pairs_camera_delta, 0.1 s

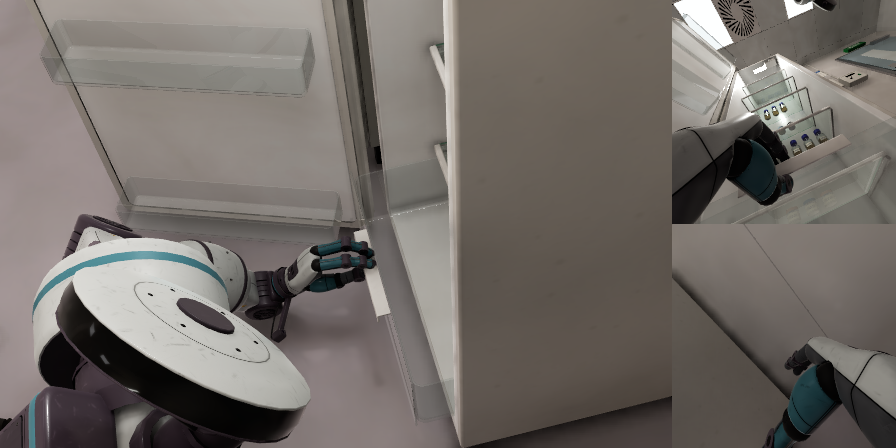R 524 414 1350, -9 -59 80, 97 -22 -5, 119, tips 21 -14 152, 30 130 154, 6 130 155. L 59 83 1897, 100 -6 -5, 8 59 80, 15, tips 22 -45 152, 31 -79 154, 7 -82 152. Camera 1829, -11 -58 -81

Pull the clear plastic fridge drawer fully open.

R: position x=+0 y=+0 z=+0 | L: position x=-16 y=+4 z=+0 rotation rx=+0.3 ry=-0.4 rz=+0.5 grip=-15 thumb thumb_x=+3 thumb_y=-27 thumb_z=-11 index index_x=-1 index_y=+22 index_z=-8 middle middle_x=+0 middle_y=+1 middle_z=+0
